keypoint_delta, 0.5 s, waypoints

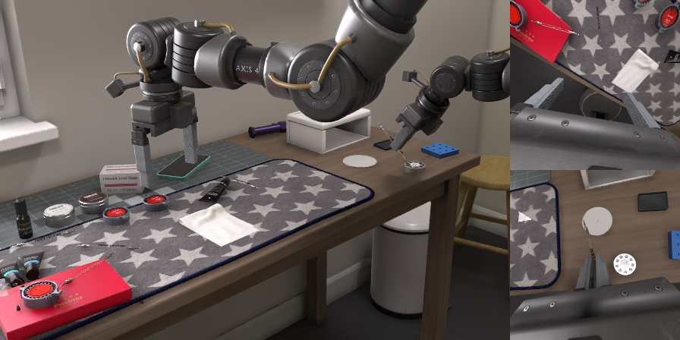R 312 466 1315, -40 83 40, 71 0 70, 6. L -156 363 945, 0 100 0, 50 0 86, 110. Camera 546, -1 37 93, 100 4 0

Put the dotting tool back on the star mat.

R350502489597542413588542404 L499501500500499500500500500
